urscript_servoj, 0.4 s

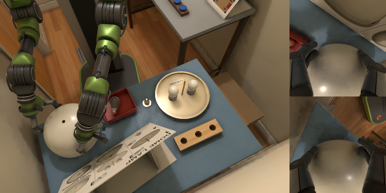R joints -2 -4 103 -14 -59 -139, 530 -203 62, 12 19 -97, -86 51 -1, 102, tips 0 -60 145, 12 58 147, -12 60 146. L joints -19 31 57 23 -53 151, 657 -32 65, -6 -7 -100, 74 -67 1, 102, tips 0 60 146, 12 -58 147, -12 -60 147. Torso joints 659. Base. Camera 933 168 868, -46 5 -89, 20 98 -5
servoj([-0.0356, -0.0618, 1.7897, -0.2461, -1.0267, -2.4314]) # right
rq_move(49) # right
set_thumb([0.000, -0.060, 0.145]) # right
set_index([0.012, 0.058, 0.147]) # right
set_middle([-0.012, 0.060, 0.146]) # right
servoj([-0.3391, 0.5422, 0.9904, 0.4061, -0.9273, 2.6337]) # left
rq_move(48) # left
set_thumb([0.000, 0.060, 0.146]) # left
set_index([0.012, -0.058, 0.147]) # left
set_middle([-0.012, -0.060, 0.147]) # left
set_torso([0.659])
set_base([0.000, 0.000, 0.0000])

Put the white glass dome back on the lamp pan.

servoj([-0.0408, -0.0544, 1.8515, -0.2313, -1.0851, -2.4478]) # right
rq_move(79) # right
set_thumb([0.000, -0.058, 0.145]) # right
set_middle([-0.012, 0.051, 0.147]) # right
servoj([-0.3433, 0.5324, 1.0713, 0.3960, -0.9998, 2.6647]) # left
rq_move(93) # left
set_thumb([0.000, 0.047, 0.147]) # left
set_index([0.012, -0.049, 0.148]) # left
set_middle([-0.012, -0.050, 0.149]) # left
set_base([0.000, 0.000, -0.0003])
